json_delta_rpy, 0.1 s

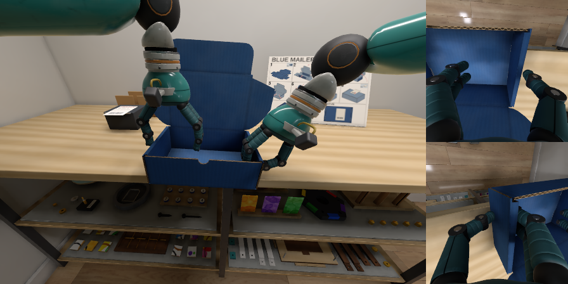R 458 -96 35, 1 44 -90, 3 90 44, 6, tips 0 -11 143, 12 11 145, -12 12 146. L 488 93 85, 1 3 -100, 5 100 3, 94, tips 0 56 146, 12 -56 147, -12 -56 147. Base. Head 0 30. Camera 199 0 247, 87 0 -50, 0 -100 0

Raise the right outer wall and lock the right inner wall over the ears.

{"right": {"grip": 0.00, "thumb": {"thumb_x": 0.0, "thumb_y": -1.7, "thumb_z": -0.3}, "index": {"index_x": 0.0, "index_y": 1.0, "index_z": 0.0}}, "left": {"position": {"x": 2.8, "y": -19.1, "z": 11.1}, "rotation": {"roll": -3.5, "pitch": 0.0, "yaw": 0.0}, "grip": 0.89, "thumb": {"thumb_x": 0.0, "thumb_y": 1.3, "thumb_z": 0.2}}}
